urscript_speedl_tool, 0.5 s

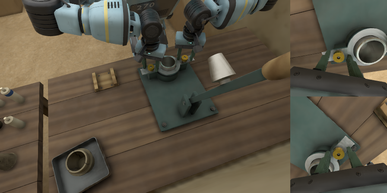R 6 528 437, 1 100 -1, -95 1 30, 46. L 162 526 487, 0 100 1, -99 0 11, 46. Base. Camera 602, -3 88 48, 100 4 0

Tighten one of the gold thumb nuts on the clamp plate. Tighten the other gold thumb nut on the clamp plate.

speedl(in_tool([-0.002, 0.011, -0.076, 0.00, 0.00, 0.00]), a=5) # right
rq_move(149) # right
speedl(in_tool([-0.012, -0.003, -0.075, 0.00, 0.00, 0.00]), a=5) # left
rq_move(149) # left
set_base([0.000, 0.000, 0.000])
